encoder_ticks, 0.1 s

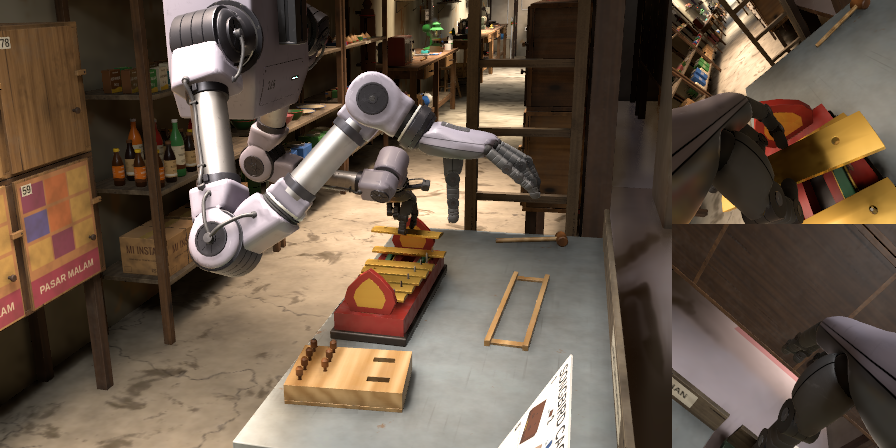R joints 11 27 132 23 -80 11, 522 -326 439, 36 1 -93, 92 14 36, 96, tips 15 -12 123, 26 105 124, 5 106 125, -16 106 122, -40 102 103. L joints -29 11 116 -27 -91 97, 227 424 146, 0 0 -100, 3 -100 0, 21, tips 15 -22 110, 23 -70 110, 5 -45 63, -12 -43 56, -28 -40 51. Torso joints 638. Base. Camera 643 -1401 728, -30 91 -29, 95 31 -3
2171,2358,3546,2314,1134,2174,96,15,-12,123,26,105,124,5,106,125,-16,106,122,-40,102,103,1717,2176,3372,1740,1009,3153,21,15,-22,110,23,-70,110,5,-45,63,-12,-43,56,-28,-40,51,638,0,0,2048

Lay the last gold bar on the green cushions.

2172,2357,3546,2313,1134,2173,96,15,-12,123,26,105,124,5,106,125,-16,106,122,-40,102,103,1733,2156,3320,1731,1003,3218,5,19,-50,96,21,-44,95,5,-45,63,-12,-43,57,-28,-40,51,638,0,0,2048
